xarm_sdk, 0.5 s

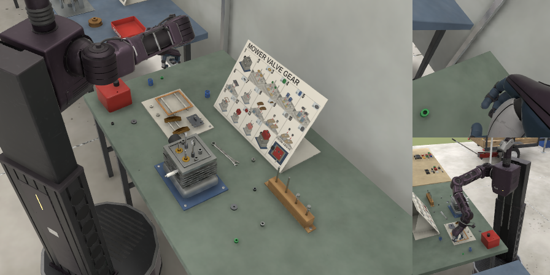R 573 -34 90, -3 0 -100, 97 -25 -2, 13, tips 14 21 90, 14 58 91, 5 36 63, -8 34 55, -18 33 50. Base. Camera -594 -868 1080, 62 35 -70, 50 -87 1
arm.set_servo_cartesian([573.4, -34.5, 90.2, -178.6, 0.5, 75.3])
arm.set_gripper_position(138)
arm.move_thumb(14.0, 21.4, 90.2)
arm.move_index(14.3, 57.6, 91.4)
arm.move_middle(5.2, 36.5, 62.8)
arm.move_ring(-8.4, 34.2, 55.4)
arm.move_little(-18.0, 32.7, 49.8)
base.move(0.0, 0.0, 0.0)

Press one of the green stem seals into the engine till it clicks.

arm.set_servo_cartesian([580.3, 0.9, 49.3, -180.1, 0.0, 75.3])
arm.set_gripper_position(139)
arm.move_thumb(14.1, 21.2, 90.2)
arm.move_index(14.3, 57.9, 91.4)
arm.move_middle(5.2, 36.4, 61.9)
arm.move_ring(-8.4, 33.3, 55.3)
arm.move_little(-17.9, 32.7, 49.6)
base.move(0.0, 0.2, 0.0)
